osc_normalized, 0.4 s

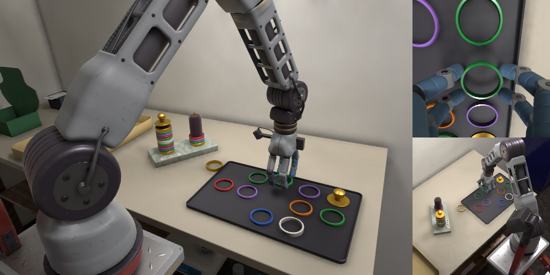R 765 -200 33, -1 0 -100, 100 -2 -1, 43, tips 19 -29 146, 18 30 146, -18 31 147, -18 -30 146. Base. Camera 60 -411 524, 75 49 -44, 52 -85 -7

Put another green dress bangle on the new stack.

[0.089, 0.307, 0.441, -0.003, -0.004, 0.034, 0.55, 0.000, 0.000, 0.000, 0.000, 0.000, 0.000, 0.000, 0.000, 0.000, 0.000, 0.000, 0.000, 0.000, 0.000, 0.000]
